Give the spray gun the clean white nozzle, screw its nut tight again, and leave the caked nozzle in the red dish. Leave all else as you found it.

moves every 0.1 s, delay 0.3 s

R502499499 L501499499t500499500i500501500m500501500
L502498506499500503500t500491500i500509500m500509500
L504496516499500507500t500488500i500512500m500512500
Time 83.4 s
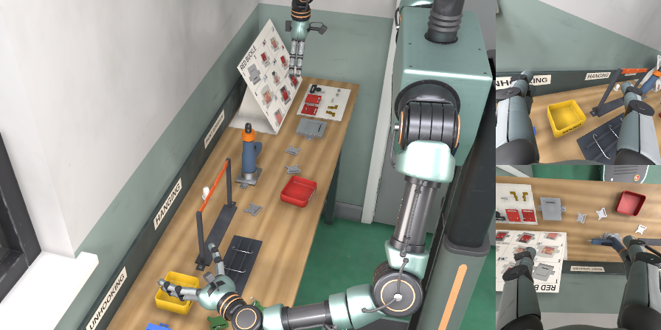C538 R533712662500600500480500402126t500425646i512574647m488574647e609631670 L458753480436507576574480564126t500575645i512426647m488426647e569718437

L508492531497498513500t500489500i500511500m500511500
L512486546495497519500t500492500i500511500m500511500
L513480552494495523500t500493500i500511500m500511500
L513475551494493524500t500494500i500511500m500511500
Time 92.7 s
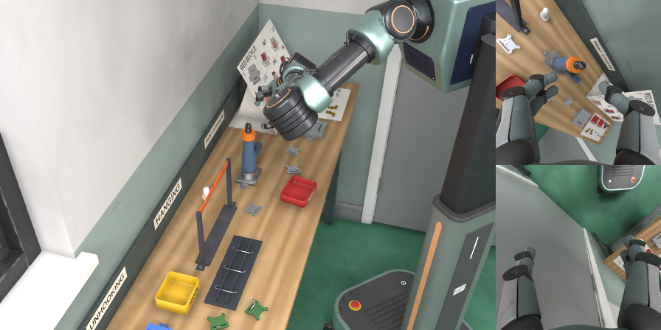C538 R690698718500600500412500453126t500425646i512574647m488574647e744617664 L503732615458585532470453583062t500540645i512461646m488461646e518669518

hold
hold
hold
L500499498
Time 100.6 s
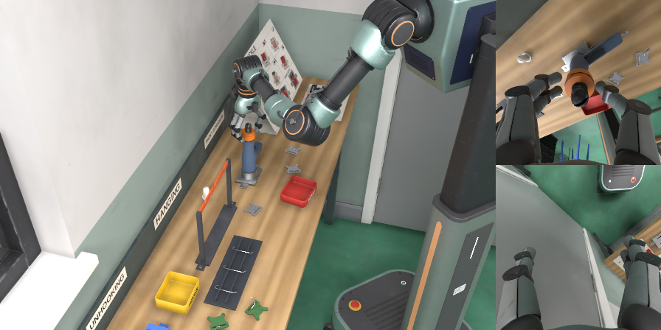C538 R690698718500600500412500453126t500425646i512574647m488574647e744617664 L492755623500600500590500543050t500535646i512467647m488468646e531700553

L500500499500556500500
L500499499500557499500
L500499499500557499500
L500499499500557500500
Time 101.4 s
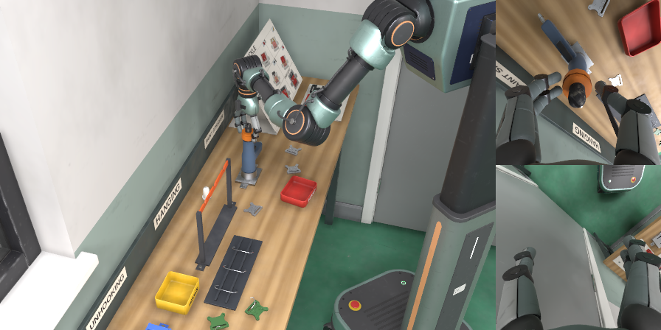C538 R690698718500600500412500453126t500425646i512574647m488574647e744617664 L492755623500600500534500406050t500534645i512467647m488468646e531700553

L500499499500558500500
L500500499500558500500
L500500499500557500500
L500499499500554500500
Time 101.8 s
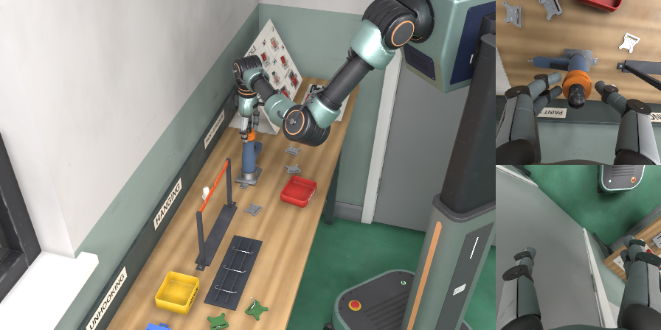C538 R690698718500600500412500453126t500425646i512574647m488574647e744617664 L492755623500600500452500412050t500534645i512467647m488468646e531700553

L500499499500533500500
L500499499500513500500
hold
hold
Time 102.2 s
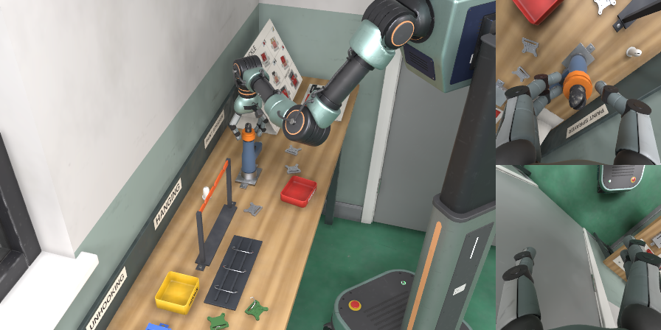C538 R690698718500600500412500453126t500425646i512574647m488574647e744617664 L492755623500600500406500465050t500534645i512467647m488468646e531700553

L501499499500498500500t500496500i500504500m500504500
L501499499500497500500t500488500i500512500m500511500
L500499498500497500500i500512500m500511500
L500499498500495500500t500498499i500502499m500501500
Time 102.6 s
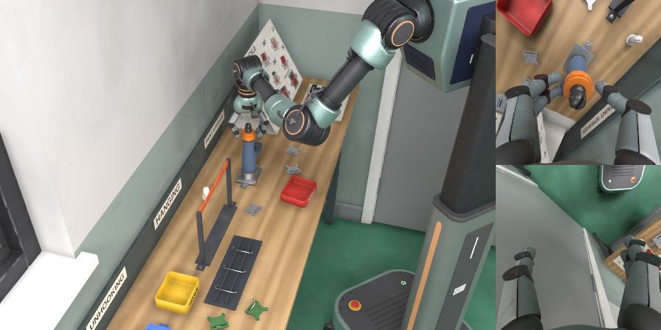C538 R690698718500600500412500453126t500425646i512574647m488574647e744617664 L492755623500600500403500476049t500534645i512467647m488468646e531700554

L500500499500490500500t500491497i500504498m500506498
L500500499500483500500t500482494i500511496m500513496
L500499499501468500500t500479493i500514496m500517495
L500499499501453500500t500480493
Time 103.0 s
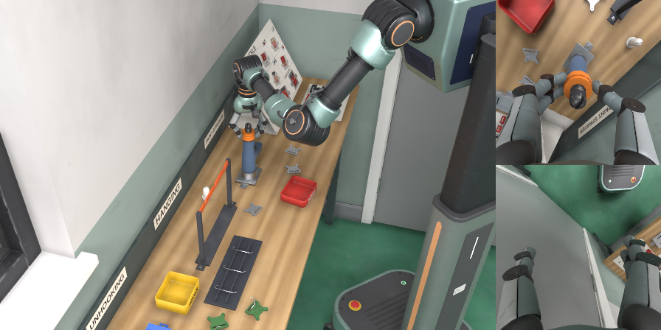C538 R690698718500600500412500453126t500425646i512574647m488574647e744617664 L492755623500600500405500469038t500528646i512475647m488472647e531700554

L500499499500445500500t500478492i500516495m500520494
L500499499500443500500
L500499499500445500500
L499499499500445500500
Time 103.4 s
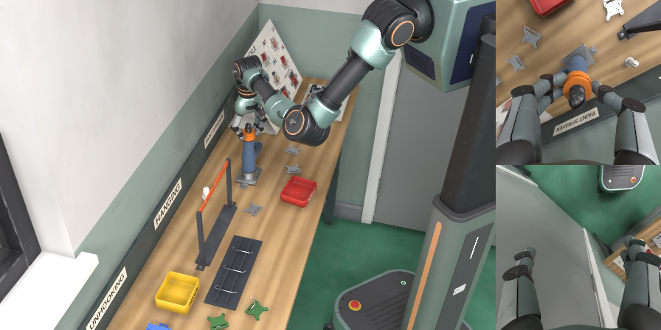C538 R690698718500600500412500453126t500425646i512574647m488574647e744617664 L492755623500600500434500425034t500526645i512475646m488473646e531700553

L499499499500444500500
L499499498500444500500
L499499498500443500500
L498499498500443500500
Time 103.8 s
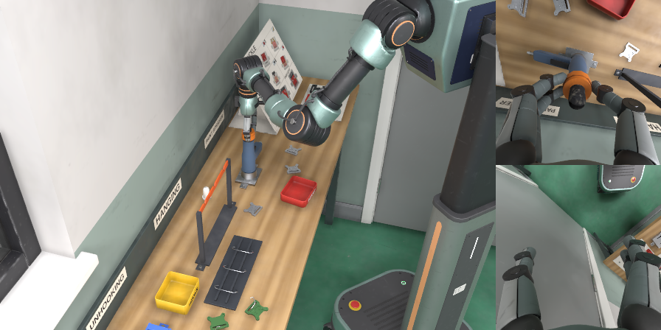C538 R690698718500600500412500453126t500425646i512574647m488574647e744617664 L492755623500600500508500400034t500526645i512475646m488473646e531700553

L498499497500444500500
L499499497500444500500
L499499496499444500500
L499499496499444500500
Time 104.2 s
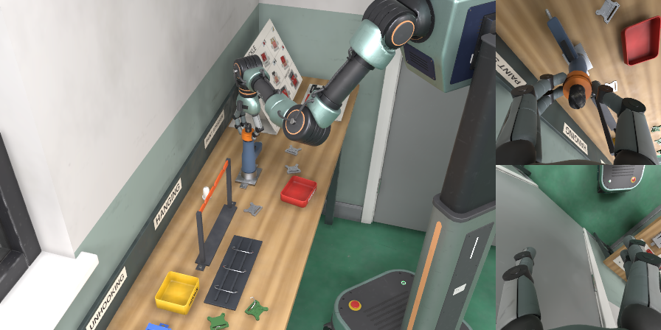C538 R690698719500600500412500453126t500425646i512574647m488574647e744617664 L492755624500600500579500438034t500526645i512476646m488473646e531700553

L499499496500445500500
L499498495500443500500
L500498495500443500500
L500498495499444500500
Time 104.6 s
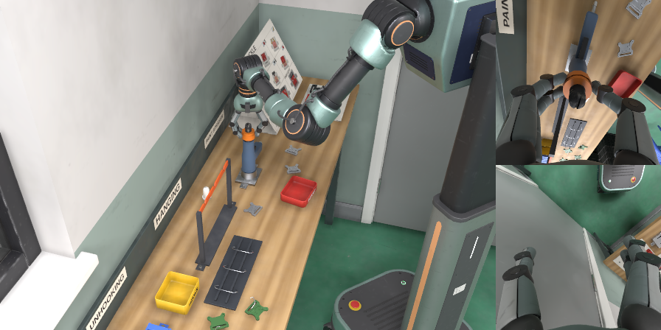C538 R690698719500600500412500453126t500425646i512574647m488574647e745617664 L492755624500600500599500514034t500526645i512476646m488474646e531700553

L501497495499443500500
L501497495500444500500
L501497496500444500500
L502496496500447500500
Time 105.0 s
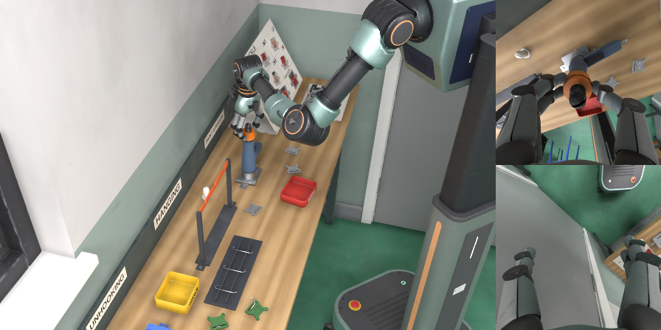C538 R690698719500600500412500453126t500425646i512574647m488574647e745617664 L492755624500600500557500582034t500526645i512476646m488474646e531700553

L502496496500467500500
Li500514496m500518494
L502497497499498499500
hold
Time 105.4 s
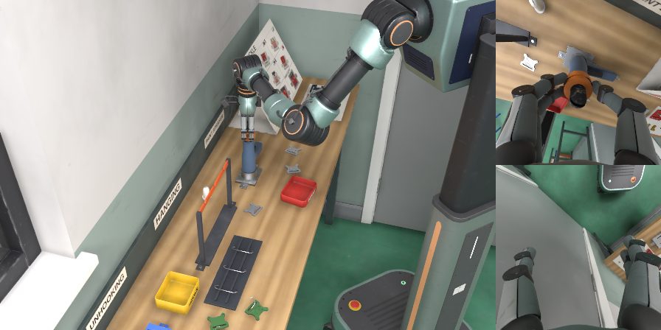C538 R689698719500600500412500453126t500425646i512574647m488574647e745618664 L492755623499600501484499599034t500527645i512477646m488475646e531700553

hold
L502497497500502500500t500482494i500510497m500513496
L502498498500503500500t500494498i500504499m500505499
L502499498500505500500t500501500i500499500m500499500
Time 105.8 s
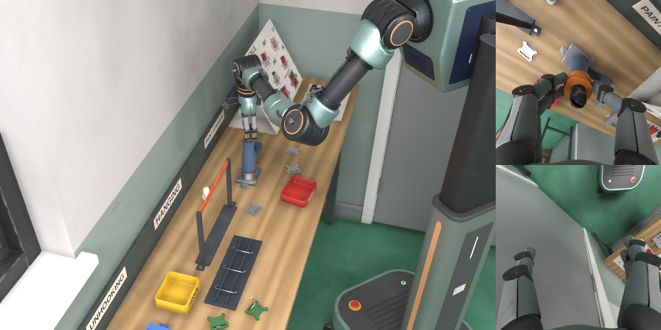C538 R690698719500600500412500453126t500425646i512574647m488574647e745617664 L492755623500600500479500598034t500527645i512477646m488475646e530700553

L502500499500510500500t500502500i500498500m500498500
L502500499500528500500t500502500i500496500m500497500
L502500499500547500500t500503500i500496500m500496500
L501500499500556500500t500504500i500493500m500495500
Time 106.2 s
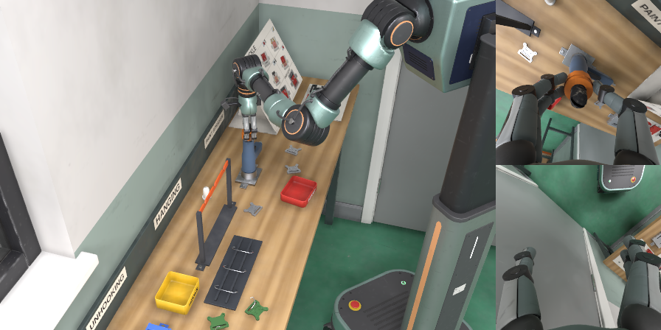C538 R690698718500600500412500453126t500425646i512574647m488574647e745617664 L492755623500600500484500599038t500530646i512476646m488474646e531700553

L500499499500557500500m500496500
L500499499500558500500t500502500m500497500
L500499499500557500500
L500499499500558500500
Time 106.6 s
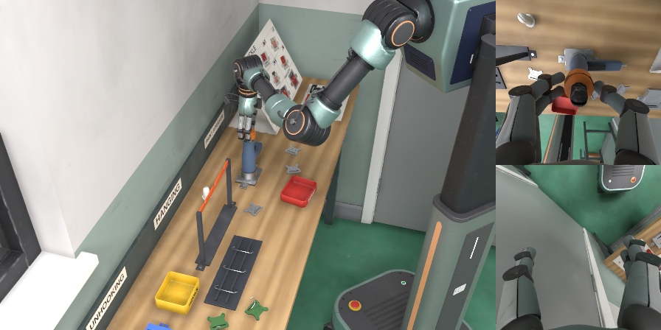C538 R690698718500600500412500453126t500425646i512574647m488574647e744617664 L492755623500600500548500588047t500533646i512470646m488469646e531700554

L500499499500558500500
L500499499500557500500
L500499499500559500500
L500499499500557500500
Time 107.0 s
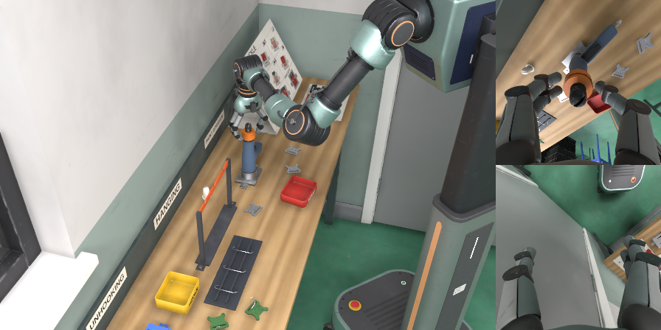C538 R690698718500600500412500453126t500425646i512574647m488574647e744617664 L492755623500600500597500524050t500534646i512467646m488467646e531701554

L500499499500558500500
L500500498500557500500
L500500498500558500500
L500499499500558500500
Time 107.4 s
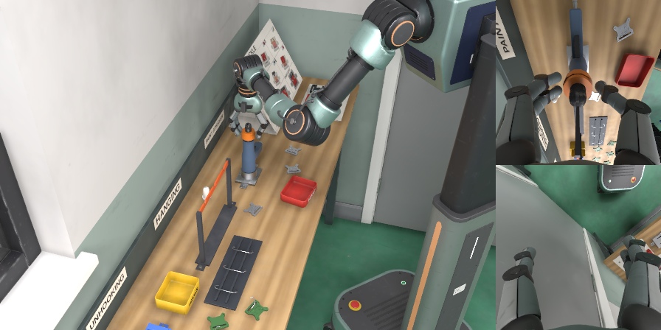C538 R690698718500600500412500453126t500425646i512574647m488574647e744617664 L492755623500600500582500443050t500534646i512467646m488467646e531701554

L500499499500557500500
L500499499500558500500
L500499499500557500500
L500499499500558500500
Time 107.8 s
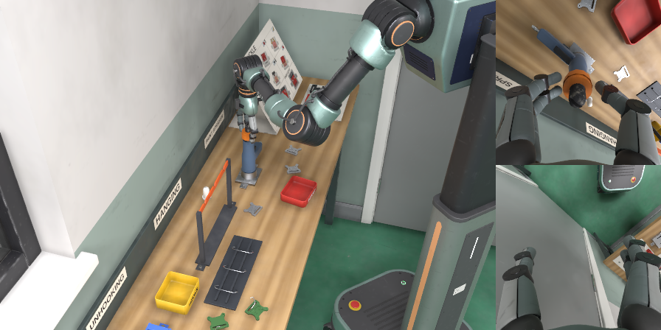C538 R690698718500600500412500453126t500425646i512574647m488574647e744617664 L492755623499600500513500401050t500534646i512467646m488467646e531700554

L500499499500557500500
L500499499500557500500
L500499499500554500500
L500500499500534500500
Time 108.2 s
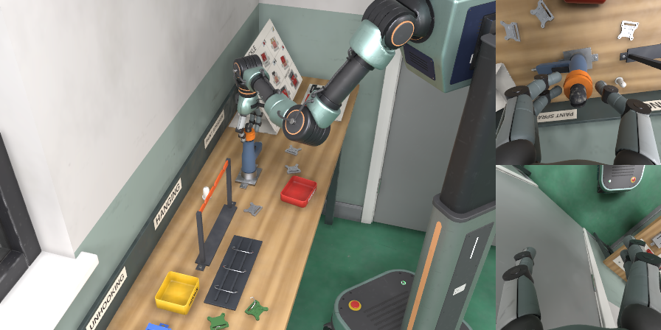C538 R690698718500600500412500453126t500425646i512574647m488574647e744617664 L492755623500600500435500424050t500534646i512467646m488467646e531700554

L500500499500513500500
L501499499
hold
Lt500496500i500504500m500504500
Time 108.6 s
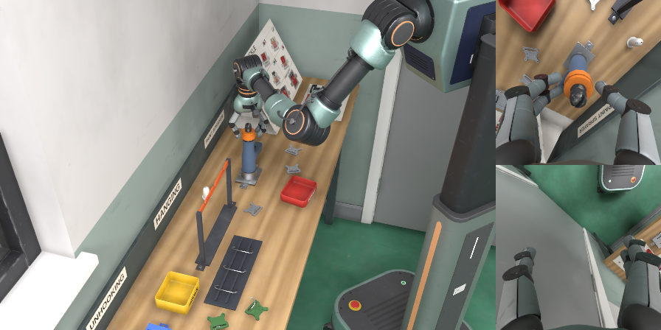C538 R690698718500600500412500453126t500425646i512574647m488574647e744617664 L492755623500600500403500475050t500534646i512467646m488467646e531700554

L500500498500499500500t500488500i500512500m500512500
L500500498500498500500t500488500
L500499499500497500500t500498499i500501500m500501500
L501499499500495500500t500492497i500503498m500504498
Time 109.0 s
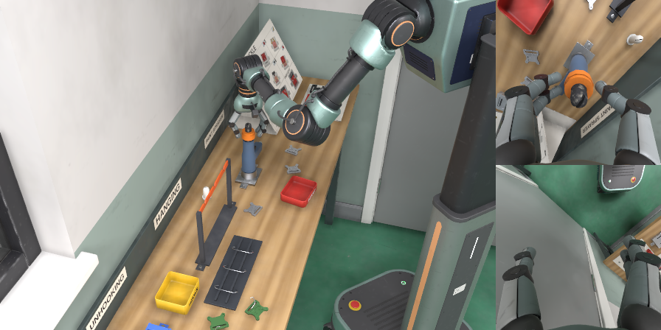C538 R690698718500600500412500453126t500425646i512574647m488574647e744617664 L492755623500600500403500475046t500532646i512469646m488469646e531700554

L500500499500490500500t500483493i500510496m500511496
L500499499500483500500t500478492i500514495m500515495
L501498499500468500500t500480493i500513496
L501498499500453500500t500478493i500515496m500517496
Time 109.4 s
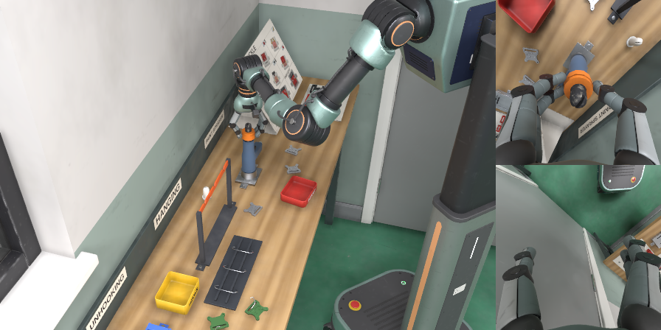C538 R690698718500600500412500453126t500425646i512574647m488574647e744617664 L492755623500600500405500469036t500528645i512475646m488474646e531701554

L501498499500445500500
L501498499500444500500
L501498499500445501500m500517495
L500499499500444501500
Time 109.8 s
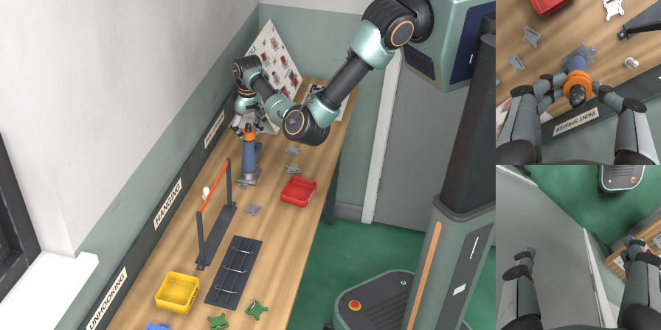C538 R690698718500600500412500453126t500425646i512574647m488574647e744617664 L492755623500600500433500425034t500526645i512475646m488475646e531700554

L500499499500443500500
L500499499500444500500
L500499499500443500500
L500499499500444500500
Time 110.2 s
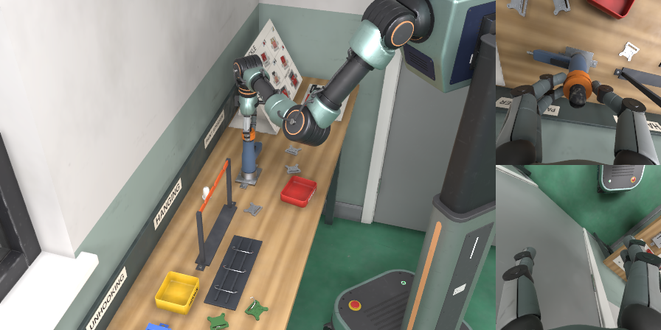C538 R690698718500600500412500453126t500425646i512574647m488574647e744617664 L492755623500600500508500400034t500526645i512475646m488475646e531701554

L500499499500444500500
L500499498500444500500
L500499498500443500500
L500499498500443500500
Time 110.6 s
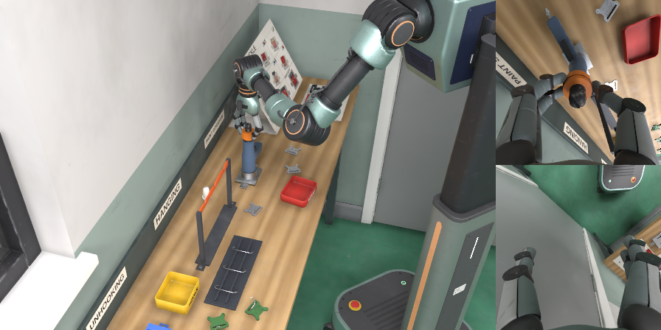C538 R690698718500600500412500453126t500425646i512574647m488574647e744617664 L492755623500600500578500438034t500526645i512475646m488475646e531701554

L500498498500444500500
L500498498500444500500
L500498497500444500500
L500497497500444500500
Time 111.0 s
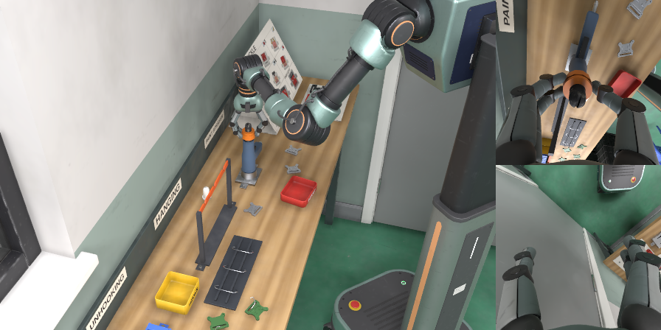C538 R690698719500600500412500453126t500425646i512574647m488574647e744617664 L492755624500600500599500515034t500526645i512475646m488475646e531701554

L500497497500444500500
L501497497500443500500
L501496497500444500500
L501496497500448500500
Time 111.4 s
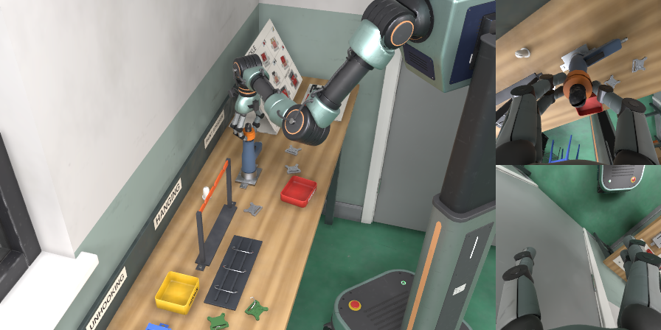C538 R690698719500600500412500453126t500425646i512574647m488574647e745617664 L492755624500600500557500582034t500526645i512475646m488475646e531700554

L501496498500467500500
L501496498500488500500
hold
hold
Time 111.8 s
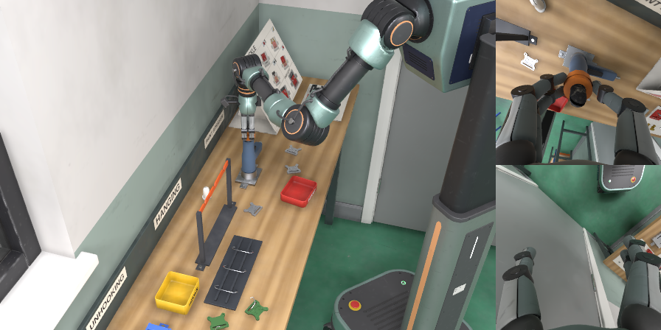C538 R690698719500600500412500453126t500425646i512574647m488574647e745617664 L492755624500600500484500599034t500527645i512476646m488475646e531700553

L502497498t500483494i500511497m500512496
L502498498500503500500t500494499i500504499m500504499
L502498498500505500500t500501500i500499500m500499500
L502499498500510500500t500502500i500498500m500498500
L501499498500528500500t500502500i500497500m500496500
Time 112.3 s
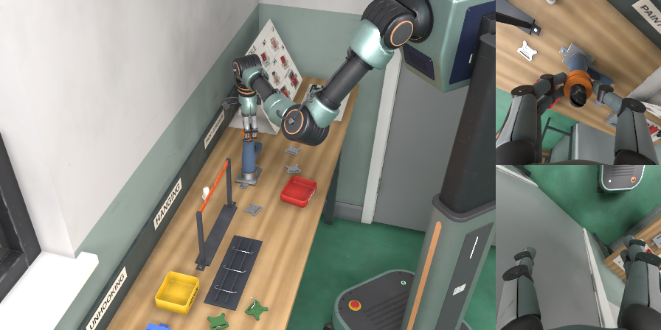C538 R690698719500600500412500453126t500425646i512574647m488574647e745617664 L492755624500600500480500598035t500527645i512476646m488475646e531700553

L501499499500547500500t500503500i500496500m500495500
L500499499500555500500t500504499i500494500m500494500
L500500499500557500500
L500500499500558500500t500502500
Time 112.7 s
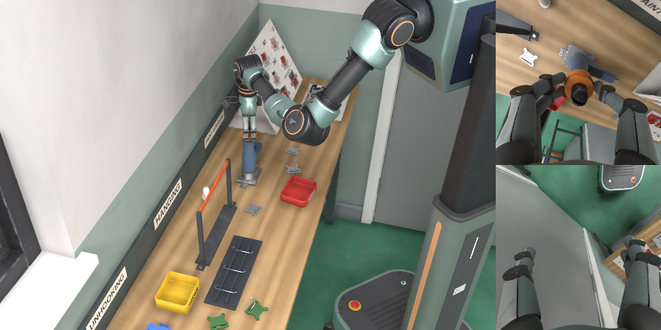C538 R690698718500600500412500453126t500425646i512574647m488574647e744617664 L492755623500600500509500600041t500531646i512473646m488472646e531700554

L500499499500557500500i500498500
L500499499500557500500
L500499499500557500500
L500499499500557500500
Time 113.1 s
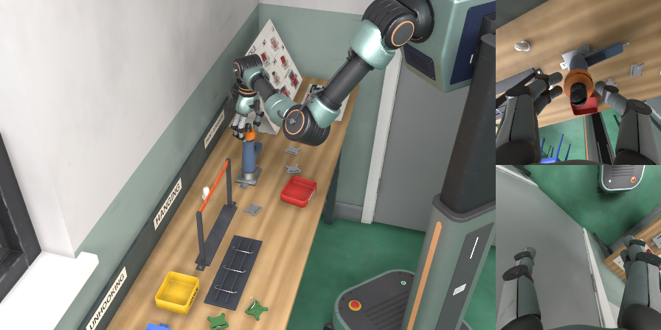C538 R690698718500600500412500453126t500425646i512574647m488574647e744617664 L492755623500600500573500568049t500534645i512468646m488468646e531700554

L500499499500557500500
L500499499500557500500
L500499499500557499500
L501499498500558499500
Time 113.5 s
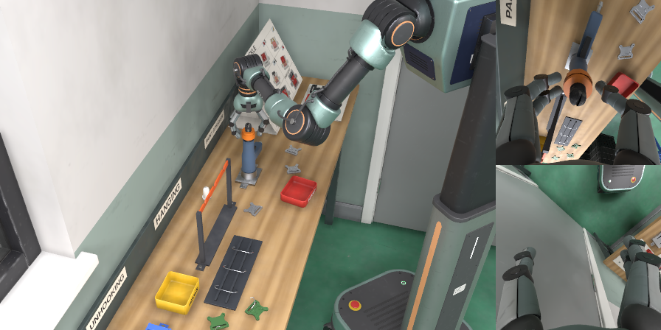C538 R690698718500600500412500453126t500425646i512574647m488574647e744617664 L492755623499600500598501481050t500535646i512467646m488467646e531700554

L500499498500558500500
L500500499500557500500
L500499499500558500500
L500499499500557500500
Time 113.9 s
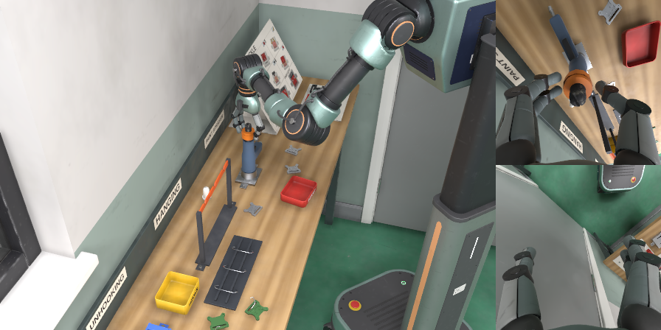C538 R690698718500600500412500453126t500425646i512574647m488574647e744617664 L492755623500600500553500415050t500535646i512467646m488467646e531700554

L500499499500557500500
L500500499500557500500
L500499499500557500500
L500499499500557500500
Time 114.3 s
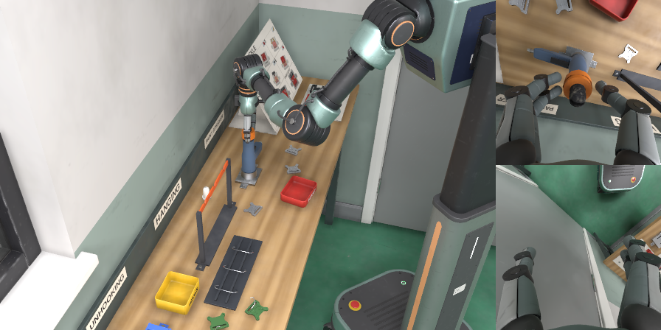C538 R690698718500600500412500453126t500425646i512574647m488574647e744617664 L492755623500600500472500404050t500535646i512467646m488467646e531700554

L500499499500553500500
L500499499500534500500
hold
L500499499500502500500
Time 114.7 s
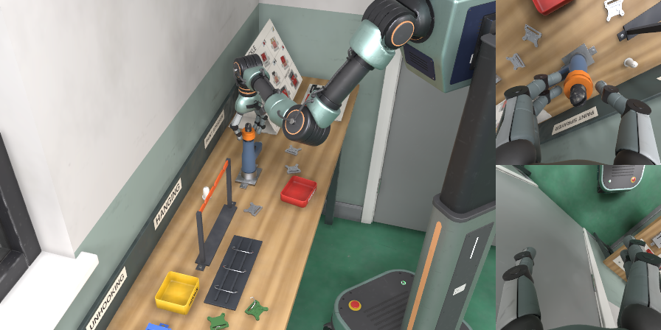C538 R690698718500600500412500453126t500425646i512574647m488574647e744617664 L492755623499600500410500457050t500535646i512467646m488467646e531700554

hold
Lt500496500i500504500m500504500
L501500499500499500500t500488500i500511500m500512500
L501500499500498500500t500488500i500511500m500512500
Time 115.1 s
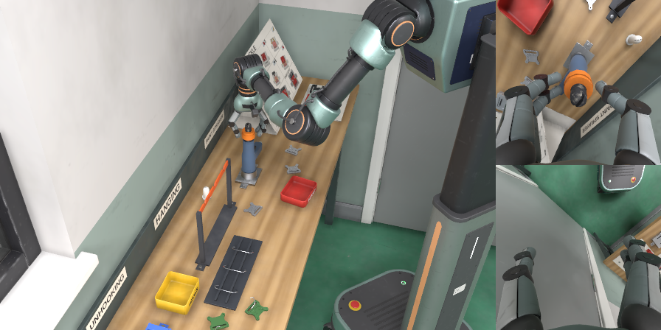C538 R690698718500600500412500453126t500425646i512574647m488574647e744617664 L492755623500600500403499476050t500534646i512467646m488467646e531700554

L500499498500496500500t500497499i500501500m500502500
L501499498500495500500t500491497i500503499m500504498
L501500499500491500500t500483494i500510497m500511496
L501499499501483500500t500478492i500515495m500515495
L501499499501467500500
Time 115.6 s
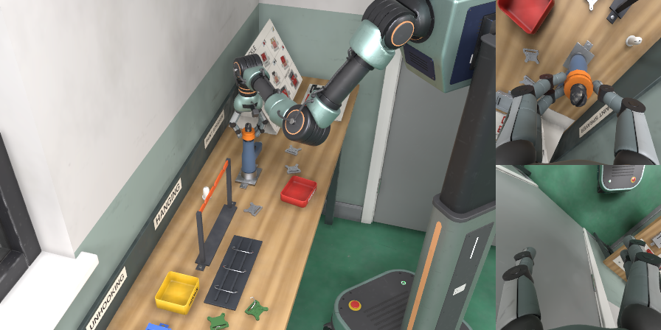C538 R690698718500600500412500453126t500425646i512574647m488574647e744617664 L492755623499600500404499472038t500529646i512474647m488474647e531700554

L501499499500453500500t500477492i500516495m500517495
L501498499500446500500
L501498499500444500500
L501498499500444500500
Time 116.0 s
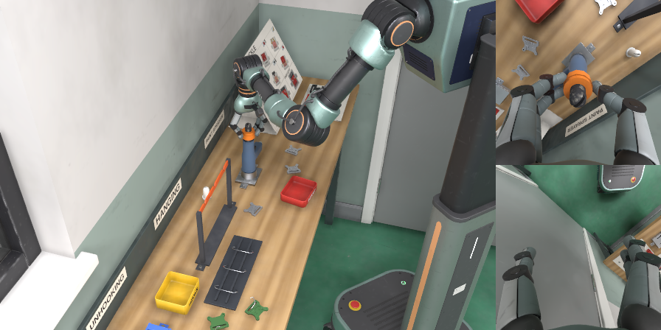C538 R690698718500600500412500453126t500425646i512574647m488574647e744617664 L492755623499600500420500440035t500527645i512475646m488475646e531700554

L501498499500444500500
L500499499501443500500
L500499499501443500500
L500498499500443500500
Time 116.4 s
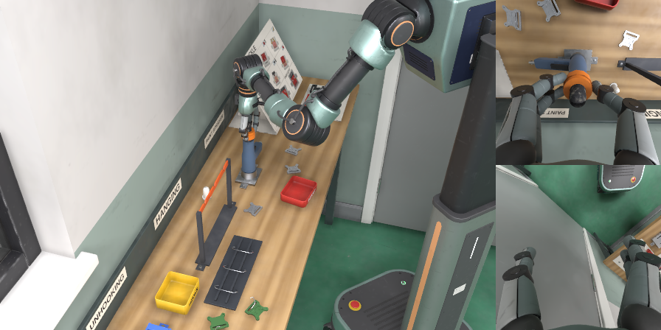C538 R690698718500600500412500453126t500425646i512574647m488574647e744617664 L492755623500600500487500401034t500526645i512475646m488475646e531700554

L500499499500443500500
L500499499500443500500
L500498498500444500500
L500499498500443500500
